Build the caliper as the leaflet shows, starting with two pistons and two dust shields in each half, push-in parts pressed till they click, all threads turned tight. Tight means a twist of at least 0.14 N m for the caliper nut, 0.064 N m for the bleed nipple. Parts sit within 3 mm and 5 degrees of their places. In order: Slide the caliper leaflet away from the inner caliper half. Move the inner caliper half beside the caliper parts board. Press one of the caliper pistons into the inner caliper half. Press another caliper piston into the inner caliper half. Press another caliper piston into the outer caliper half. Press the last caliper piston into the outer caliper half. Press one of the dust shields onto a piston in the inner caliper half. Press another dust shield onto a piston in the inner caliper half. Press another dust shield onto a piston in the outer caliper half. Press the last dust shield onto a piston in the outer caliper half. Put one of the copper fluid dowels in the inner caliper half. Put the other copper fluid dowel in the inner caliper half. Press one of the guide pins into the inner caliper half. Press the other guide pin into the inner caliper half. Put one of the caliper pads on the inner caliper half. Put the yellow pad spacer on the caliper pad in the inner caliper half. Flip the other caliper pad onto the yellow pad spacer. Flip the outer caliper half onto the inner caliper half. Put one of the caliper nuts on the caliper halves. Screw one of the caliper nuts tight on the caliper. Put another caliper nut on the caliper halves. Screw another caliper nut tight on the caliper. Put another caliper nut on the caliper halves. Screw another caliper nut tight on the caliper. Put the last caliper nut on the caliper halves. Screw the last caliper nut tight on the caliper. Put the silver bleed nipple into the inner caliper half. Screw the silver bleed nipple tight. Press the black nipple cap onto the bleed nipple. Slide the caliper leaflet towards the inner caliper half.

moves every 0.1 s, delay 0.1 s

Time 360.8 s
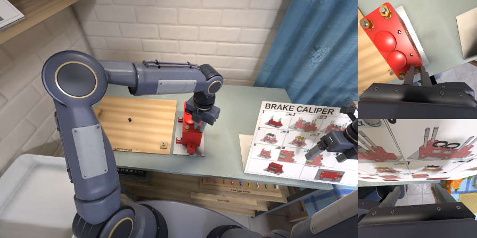C550 R624625308499600500599501490092e572533260 L522626343500600500564500423016e452545315 E512550

L498499499500561500500
L498499499500560500500
L498499499500560500500e492512514
L498499500500561500500
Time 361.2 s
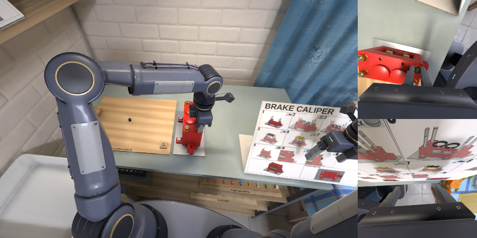C550 R624625308499600500599501490092e572533260 L522626343500600500483500402016e449549319 E512550

L498499500500560500500
L498499500500560500500
L498499500500561500500
L498499500500560500500e494516514
